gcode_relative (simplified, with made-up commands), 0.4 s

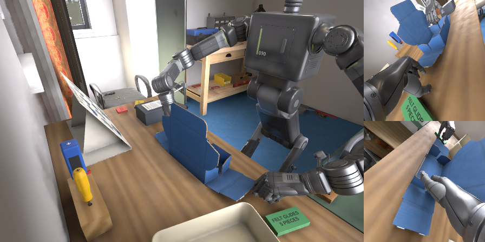R 485 -109 51, -1 -14 -99, 1 99 -14, 0, tips 64 95 80, 23 80 105, 4 84 112, -13 78 106, -31 68 91. L 440 312 23, 18 -25 -95, -56 77 -31, 21, tips 15 -22 124, 15 -72 125, 6 -44 75, -10 -40 66, -21 -39 60. Base. Camera 897 515 553, -50 -70 -51, -82 58 0

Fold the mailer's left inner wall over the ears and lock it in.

T1 G91 G1 X-0.5 Y0.2 Z0.3
T1 M100 (index) -0.8 1.0 -0.6
T2 G91 G1 X5.1 Y-27.4 Z31.5 A-5.8 B-4.2 C-2.9 S21.4
